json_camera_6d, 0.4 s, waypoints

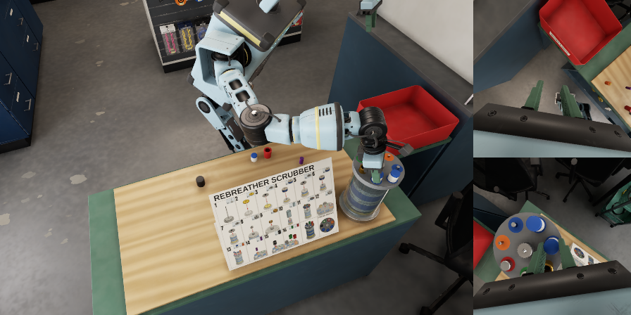R 432 53 948, 36 68 63, -39 73 -56, 25. L 576 -562 1326, 25 72 65, -60 64 -48, 34. Base. Camera 1084, -5 -62 -78
{"right": {"position": [0.432, 0.053, 0.948], "rotation": [0.846, 0.041, -0.531, -0.389, 0.729, -0.563], "gripper": 0.025}, "left": {"position": [0.576, -0.562, 1.326], "rotation": [0.758, 0.271, -0.593, -0.604, 0.637, -0.479], "gripper": 0.034}, "base": [0.000, 0.000, 0.000]}

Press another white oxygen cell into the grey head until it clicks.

{"right": {"position": [0.432, 0.065, 0.963], "rotation": [0.852, 0.052, -0.521, -0.388, 0.730, -0.562], "gripper": 0.017}, "left": {"position": [0.576, -0.562, 1.326], "rotation": [0.758, 0.272, -0.593, -0.603, 0.637, -0.479], "gripper": 0.034}, "base": [0.000, 0.000, 0.000]}
